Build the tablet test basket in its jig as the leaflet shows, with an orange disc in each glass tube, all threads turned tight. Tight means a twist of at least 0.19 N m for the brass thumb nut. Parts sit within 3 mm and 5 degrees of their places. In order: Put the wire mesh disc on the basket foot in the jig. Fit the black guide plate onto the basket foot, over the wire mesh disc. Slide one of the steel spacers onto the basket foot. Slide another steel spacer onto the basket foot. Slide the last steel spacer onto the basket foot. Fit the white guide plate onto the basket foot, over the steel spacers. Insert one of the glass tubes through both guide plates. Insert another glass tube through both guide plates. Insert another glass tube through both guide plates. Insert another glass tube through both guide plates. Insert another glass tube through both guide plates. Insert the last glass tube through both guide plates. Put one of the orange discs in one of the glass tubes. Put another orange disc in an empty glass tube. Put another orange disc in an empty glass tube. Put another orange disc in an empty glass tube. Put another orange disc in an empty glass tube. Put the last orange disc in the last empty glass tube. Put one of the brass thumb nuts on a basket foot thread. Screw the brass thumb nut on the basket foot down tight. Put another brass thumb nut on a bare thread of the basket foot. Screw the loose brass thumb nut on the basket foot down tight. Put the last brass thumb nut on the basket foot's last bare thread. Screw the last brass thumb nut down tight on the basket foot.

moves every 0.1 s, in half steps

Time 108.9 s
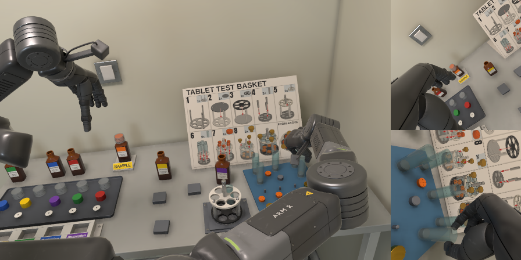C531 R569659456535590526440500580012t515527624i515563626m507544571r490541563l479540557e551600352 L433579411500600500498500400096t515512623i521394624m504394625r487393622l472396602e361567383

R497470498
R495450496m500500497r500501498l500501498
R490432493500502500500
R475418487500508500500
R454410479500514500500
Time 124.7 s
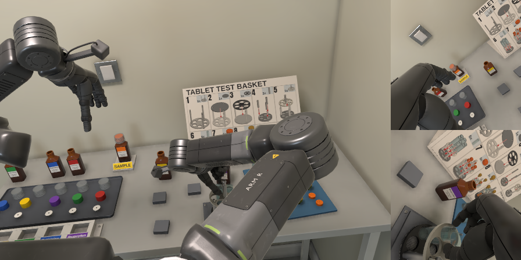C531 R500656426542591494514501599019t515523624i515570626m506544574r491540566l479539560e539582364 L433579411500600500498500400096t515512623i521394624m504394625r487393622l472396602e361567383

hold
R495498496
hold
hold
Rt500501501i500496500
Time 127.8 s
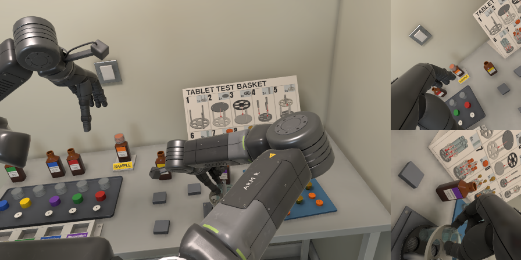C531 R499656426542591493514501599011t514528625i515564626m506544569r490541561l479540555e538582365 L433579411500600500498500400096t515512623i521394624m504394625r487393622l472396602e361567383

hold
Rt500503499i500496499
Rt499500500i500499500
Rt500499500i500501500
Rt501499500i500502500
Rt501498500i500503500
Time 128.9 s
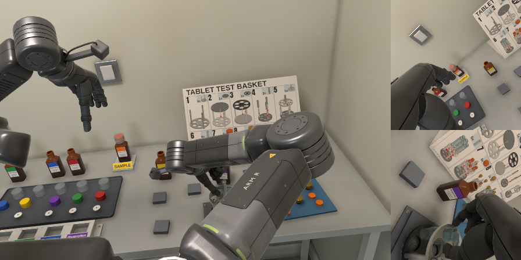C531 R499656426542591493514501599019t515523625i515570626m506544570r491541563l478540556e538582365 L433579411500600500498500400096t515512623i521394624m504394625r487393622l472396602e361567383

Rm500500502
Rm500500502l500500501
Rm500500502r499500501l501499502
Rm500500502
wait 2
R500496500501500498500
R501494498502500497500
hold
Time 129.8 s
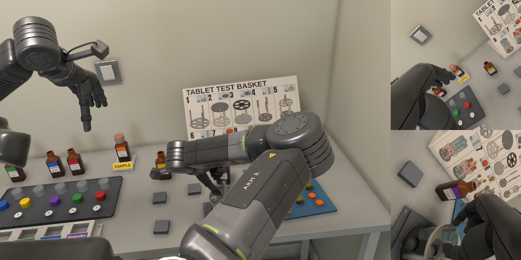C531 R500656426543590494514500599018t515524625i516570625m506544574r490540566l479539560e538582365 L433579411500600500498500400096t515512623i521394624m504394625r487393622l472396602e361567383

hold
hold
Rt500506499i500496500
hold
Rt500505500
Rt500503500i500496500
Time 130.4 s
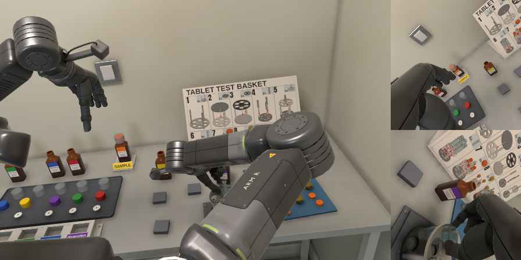C531 R500656426543590494514500599012t515529624i516567625m506544574r490540566l479539560e538582365 L433579411500600500498500400096t515512623i521394624m504394625r487393622l472396602e361567383

Rt500503500
Rt500499500i499500500
Rt500504499i500497499m500500499r500501499l500500499
Rm500500497r500500497l500500497
Rt500505499i500496499
Rm500500497r500500497
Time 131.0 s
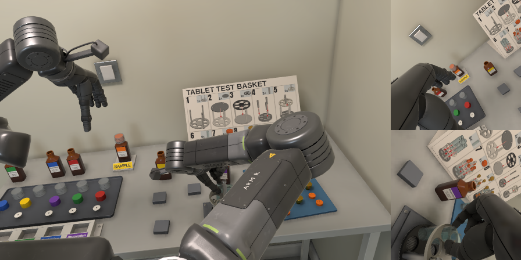C531 R500656426543590494514500599010t515530624i515566625m506544571r490540563l479539557e538582365 L433579411500600500498500400096t515512623i521394624m504394625r487393622l472396602e361567383

Rm500500497r500501498l500501498
Rm500500497r500501498
R498494499r500501498l500501498
R498490499e494488501
R498488499e494488501
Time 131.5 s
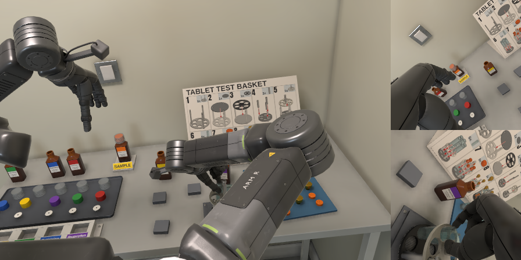C531 R500655427543590494514500599010t515530624i515566625m506544568r490541560l478540555e537581365 L433579411500600500498500400096t515512623i521394624m504394625r487393622l472396602e361567383

Re497494500
hold
hold
hold
R498498499
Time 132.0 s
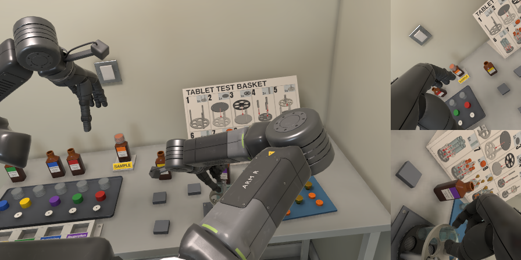C531 R500655427543590494514500599010t515530624i515566625m506544568r490541560l478540555e537580365 L433579411500600500498500400096t515512623i521394624m504394625r487393622l472396602e362567383

R498500499499500502500
R498506499
R500510497
hold
hold
hold
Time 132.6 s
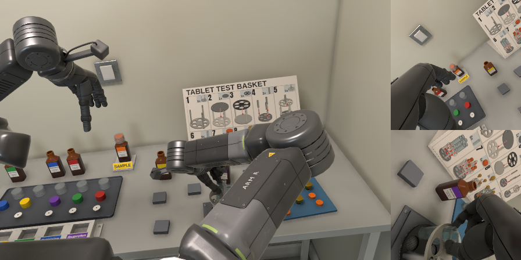C531 R500656426542590493514501599011t514529624i515566625m506544568r490541560l478540555e537581365 L433579411500600500498500400096t515512623i521394624m504394625r487393622l472396602e362567383

Rt500502500i500498500
Rt501500500i500499500
Rt500499500i500501500
Rt500498500i500502500
Rt500498500i500503500
Rt500498500
Rt500497500i500501500m500500502r500500502l500500501
Rm500499503l501499503
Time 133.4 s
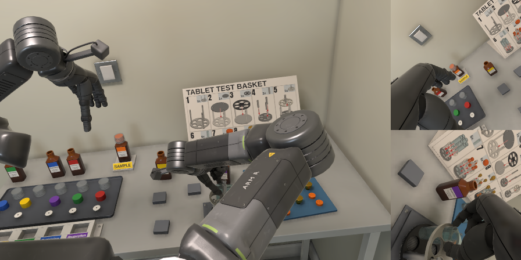C531 R500656426542590493514501599016t514526624i515569625m506544569r490541561l478540555e538581365 L433579411500600500498500400096t515512623i521394624m504394625r487393622l472396602e362567383

Rt501498500m500499504r500501503l501498503
Rr500500502l501499503
Rm500500502r500500502
Rt500499500m500501502r500500502
Rr500500502l500500501
Rm500501502
Rr500499501
Ri500501500
R497496500501500498500
R497492500
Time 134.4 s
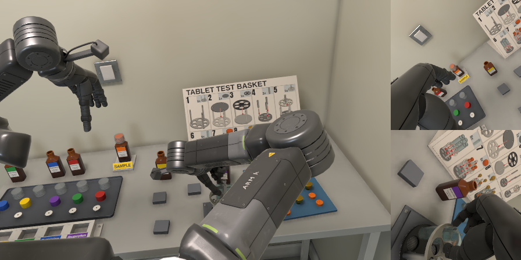C531 R500656427543590494514500599018t515524624i515570625m506544574r490540566l479539559e537581365 L433579411500600500498500400096t515512623i521394624m504394625r487393622l472396602e362567383

R497494500501500498500
hold
R497498498
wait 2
Rt500505500i500495500
hold
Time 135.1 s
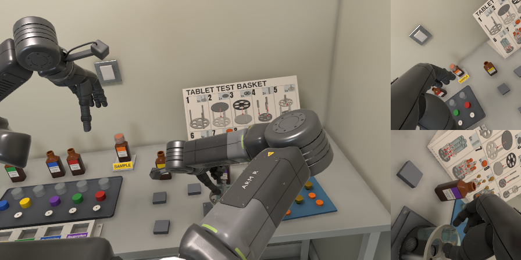C531 R500656427543590494514500599017t515524624i515570625m506544574r490540566l479539559e537581365 L433579411500600500498500400096t515512623i521394624m504394625r487393622l472396602e362567383

Rt500505500i500495500
Rt500504500i500495500
Rt500499500i500495500
Rt500502499i500497499
Rt501505498i501496498m500500497r500500498l500500498
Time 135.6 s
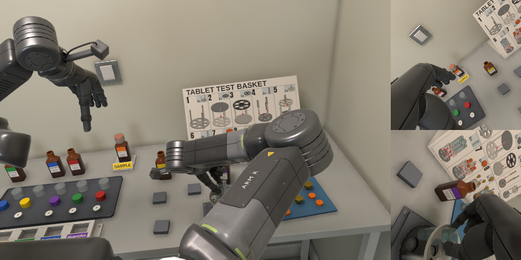C531 R500656427543590494514500599012t515527625i515564626m506544574r490540566l479539559e537581365 L433579411500600500498500400096t515512623i521394624m504394625r487393622l472396602e362567383

Rr500500497
Rt500507499i500496499m500500497l501500497
Rm500500497r500500497l501501498
Ri500495499m500500497l501501498
Rm500500497r500501498
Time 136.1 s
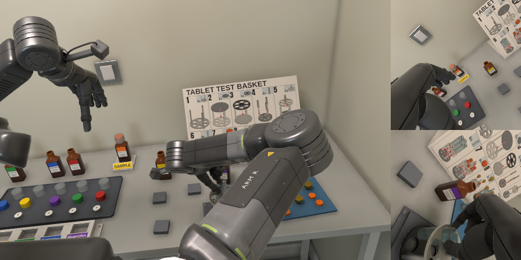C531 R500656427543590494514500599011t515529624i515565625m507544570r490540562l479540556e537581365 L433579411500600500498500400096t515512623i521394624m504394625r487393622l472396602e362567383

R498494499
R498490499
R500488497
hold
hold
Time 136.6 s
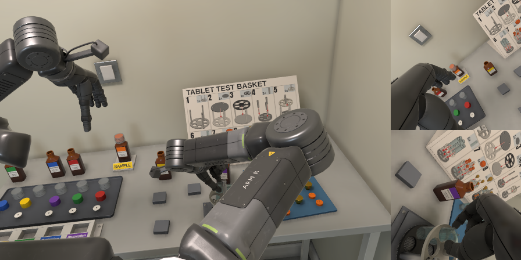C531 R500654427543590494514500599010t515529624i515565625m507544568r490541561l479540555e537580365 L433579411500600500498500400096t515512623i521394624m504394625r487393622l472396602e362567383

hold
R496498499499500494500
R494498498500500490500
hold
R497498498501500496500
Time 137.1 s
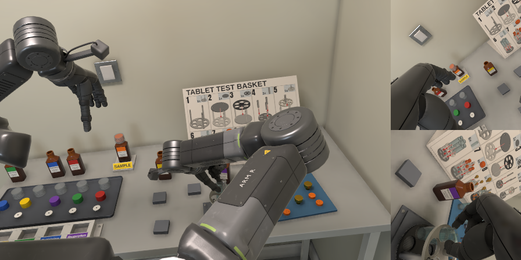C531 R499654427547588494514500599010t515529624i515565625m507544568r490541561l479540555e535580366 L433579411500600500498500400096t515512623i521394624m504394625r487393622l472396602e362567383

hold
hold
R498496499499500502500
R500496500498500503500
R500498500499500504500
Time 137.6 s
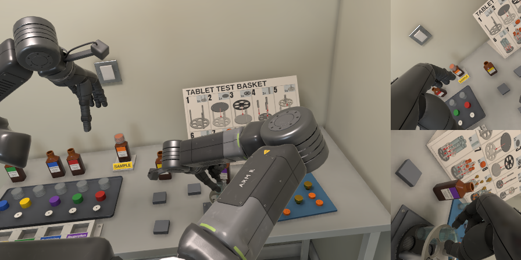C531 R500654427547588493514500599010t515529624i515565625m507544568r490541561l479540555e536580366 L433579411500600500498500400096t515512623i521394624m504394625r487393622l472396602e362567383

R498502499499500504500
R498508499
R498508499
R500504497
hold
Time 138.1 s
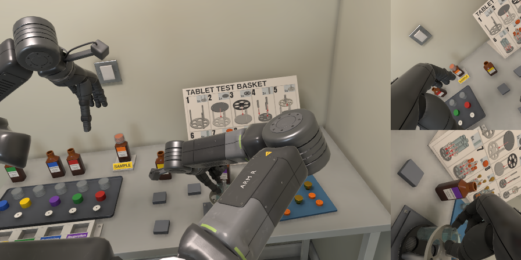C531 R500656427545589493514501599010t514529624i515565625m507544568r490541561l479540555e536581366 L433579411500600500498500400096t515512623i521394624m504394625r487393622l472396602e362567383

hold
R498500499
hold
Rt501503500i500497500
Rt501500500i500501500
Rt500499500
Rt500498500i500502500
Rt500498500i500502500
Rt500497500i500503500
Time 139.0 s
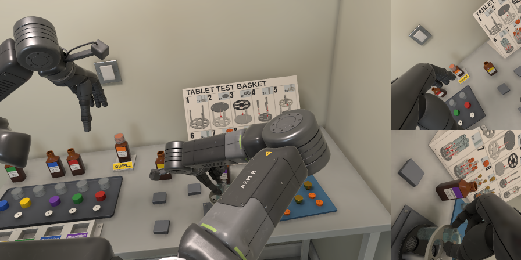C531 R500657427545589493514501599014t514526625i515567625m507544568r490541561l479540555e536581366 L433579411500600500498500400096t515512623i521394624m504394625r487393622l472396602e362567383

hold
Rm500500502r500500502l500500501
Rt501499500i500501500l500500502
Rm500501503r500499503l500499503
Rm500500502r500500502
Rm500500502r500500502l500500502
Rm500500502r500500502l500500502
Rm499500502l500500501
hold
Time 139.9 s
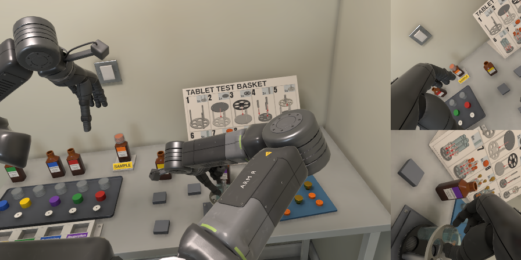C531 R500656427545589493514501599018t515524625i515570625m506544573r490540566l479539559e536581366 L433579411500600500498500400096t515512623i521394624m504394625r487393622l472396602e362567383

R498494499m500500502
R497478498
R493464500500500497500m500500501
R471470506497500483500
R447486511498500469500e416484558
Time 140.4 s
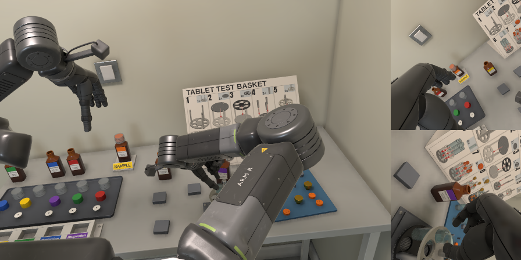C531 R497651428551586492514501599018t515524625i515570625m506544574r490540566l479539559e534579367 L433579411500600500498500400096t515512623i521394624m504394625r487393622l472396602e361567383

R436504513497500463500e398494567
R443518514496500468500e406506556
R468534507497500480500
R490546500500500493500
R501554496
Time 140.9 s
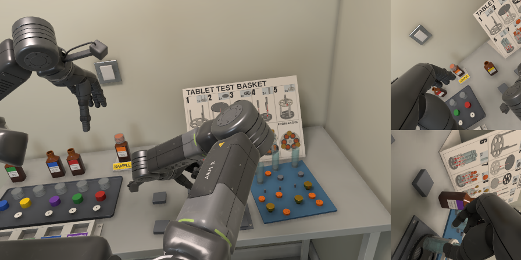C531 R488659430566574490514500599018t515524625i515570625m506544574r490540566l479539559e515582379 L432579411500600500498500400096t515512623i521394624m504394625r487393622l472396602e361567383

R502554497
R501554498
R503550500
R512530501
R520510502
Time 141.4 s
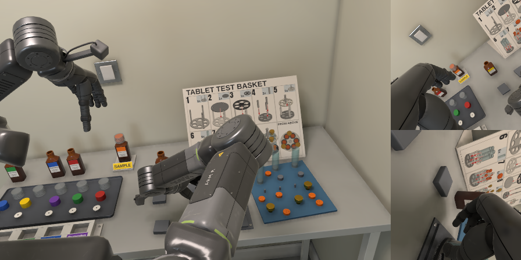C531 R490670431566574491514500599018t515524625i515570625m506544574r490540566l479539559e514590381 L432579411500600500498500400096t515512623i521394624m504394625r487393622l472396602e361567383

R523500502e520510492
R522498501e520514492
R516498499e517508493
Re507506497
R501498498
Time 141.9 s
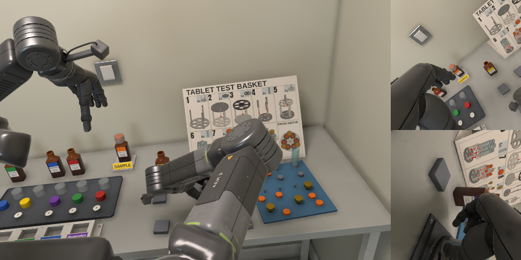C531 R494671431566575491514500599018t515524625i515570625m506544574r490540566l479539559e518592379 L433579411500600500498500400096t515512623i521394624m504394625r487393622l472396602e362567383

R501496498
R503496500
hold
R503498500
hold
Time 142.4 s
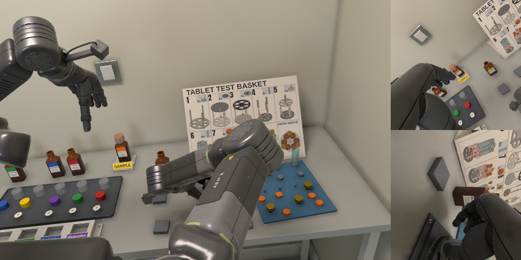C531 R495671431566575491514500599018t515524625i515570625m506544574r490540566l479539559e519592379 L433579411500600500498500400096t515512623i521394624m504394625r487393622l472396602e362567383

R503498500
R500498497
R488496496
R475496494
R465492494
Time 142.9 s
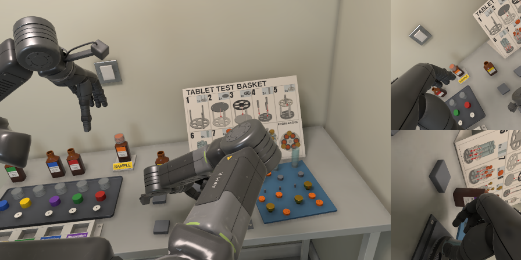C531 R492671431566575491514500599018t515524625i515570625m506544574r490540566l479539559e518592380 L433579411500600500498500400096t515512623i521394624m504394625r487393622l472396602e362567383

R463486493
R475466494
R489446495e500468497
R501432498e513456489
R508430496499500504500e524458483
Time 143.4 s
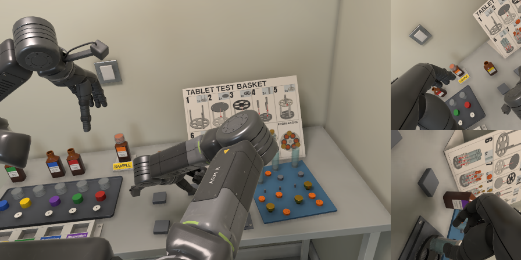C531 R489659430566575491514500599018t515524625i515570625m506544574r490540566l479539559e516587380 L432579411500600500498500400096t515512623i521394624m504394625r487393622l472396602e362567383

R523438492501500516500e551464467
R542452486502500524500
R556468484504502532500
R556480484503502534500
R537492487501500523500
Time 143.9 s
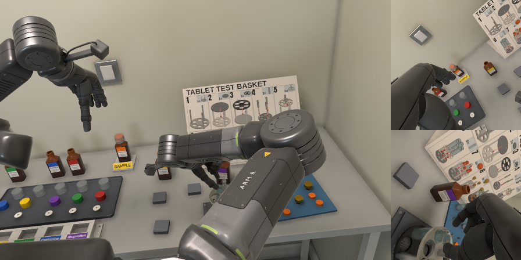C531 R499651427546588492514501599018t515524625i515570625m506544574r490540566l479539559e535582367 L433579411500600500498500400096t515512623i521394624m504394625r487393622l472396602e362567383

hold
hold
hold
hold
hold
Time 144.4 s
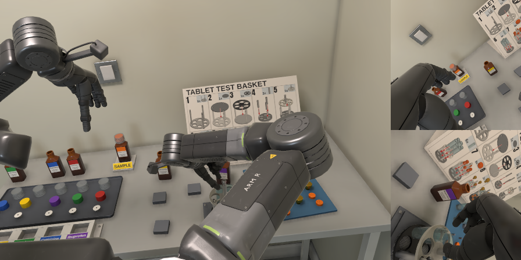C531 R499651427545589492514502599018t515524625i515570625m506544574r490540566l479539559e538582365 L432579411500600500498500400096t515512623i521394624m504394625r487393622l472396602e362567383

hold
R502498497
hold
hold
R497498498
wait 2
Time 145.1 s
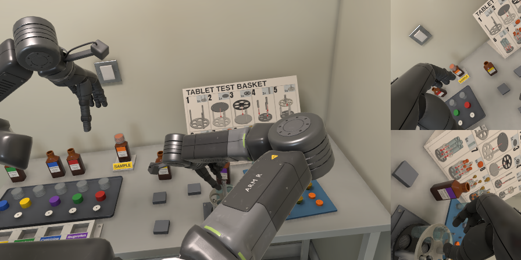C531 R500651427545589492514502599018t515524625i515570625m506544574r490540566l479539559e538582364 L433579411500600500498500400096t515512623i521394624m504394625r487393622l472396602e362567383

R498470499t500498500i500502500
R500444500e503470490
R506436505502500501500
R516448512502502504500
R542466530502504511500
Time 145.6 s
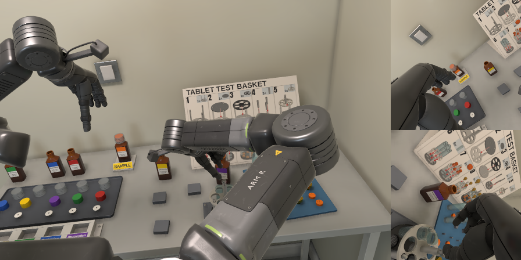C531 R502641428544590493514501599021t515522625i515571625m506544574r490540566l479539559e539578362 L432579411500600500498500400096t515512623i521394624m504394625r487393622l472396602e361567383

R569476552504504518500
R588490563504504522500
R594498568505504523500
R593506569505504523500e517522487
R593510569507504525500e510520493
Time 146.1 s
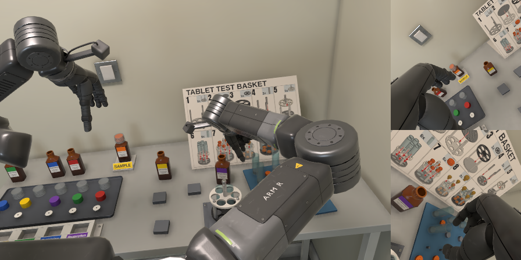C531 R523639444526596494518502598021t515522625i515572625m506544574r490540566l479539559e546583356 L433579411500600500498500400096t515512623i521394624m504394625r487393622l472396602e361567383

R590516567508504523500e501522506
R591522568508506523500
R590528567506506522500
R585534564506504522500
R565542549506502516500
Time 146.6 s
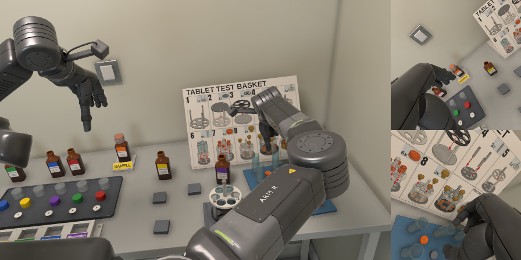C531 R545646462505600498522501598021t515522625i515572625m506544574r490540566l479539559e543590361 L433579411500600500498500400096t515512623i521394624m504394625r487393622l472396602e361567383

R544542534506502512500
R520526517
R504508505
hold
hold
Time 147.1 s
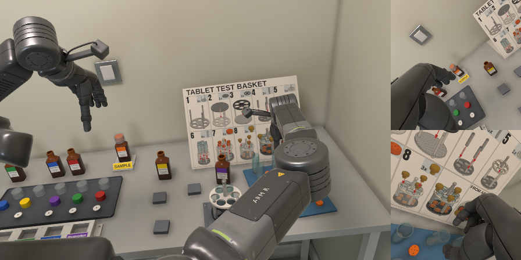C531 R551652467500600500523500597021t515522625i515572625m506544574r490540566l479539559e540596365 L433579411500600500498500400096t515512623i521394624m504394625r487393622l472396602e361567383

hold
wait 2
R496496499
hold
R494496498
hold
